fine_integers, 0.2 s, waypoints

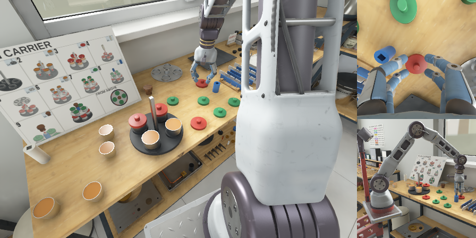R 844 -196 48, 0 0 -100, 58 81 0, 34, tips 19 -25 147, 18 25 147, -18 26 146, -18 -26 146. Base. Camera 304 159 462, 62 -26 -74, -39 -92 0
84355,-19587,4770,9646,29878,29,3419,1879,-2532,14666,1842,2487,14671,-1842,2556,14643,-1842,-2580,14641,0,0,0

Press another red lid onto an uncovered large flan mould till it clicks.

84297,-19537,4419,9669,29869,13,3295,1879,-2336,14665,1842,2303,14675,-1842,2410,14640,-1842,-2435,14638,11,-26,4
